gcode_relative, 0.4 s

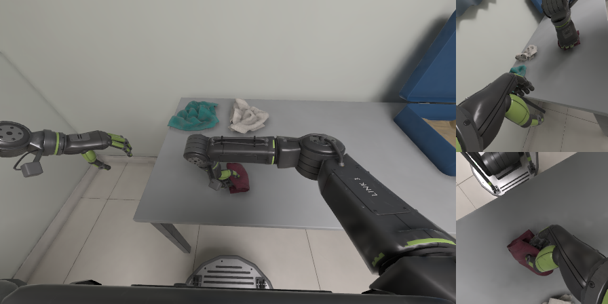R 416 -15 808, 35 -78 -53, -21 49 -85, 10, tips 16 38 122, 21 63 125, 4 63 124, -12 60 122, -28 61 110. L 419 373 899, 12 -16 -98, -63 75 -20, 60, tips 15 -10 125, 21 -84 126, 4 -84 125, -12 -85 121, -28 -87 109. Base. Head 1 50. Camera 99 5 1332, 64 1 -77, 3 -100 0

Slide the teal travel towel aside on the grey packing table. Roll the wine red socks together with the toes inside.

T1 G91 G1 X-7.6 Y15.0 Z-4.6 A-1.4 B-0.5 C1.6 S0.0
T1 M100 (middle) -0.1 -1.5 0.0
T2 G91 G1 X0.0 Y0.0 Z0.0 A0.0 B0.0 C0.0 S60.3
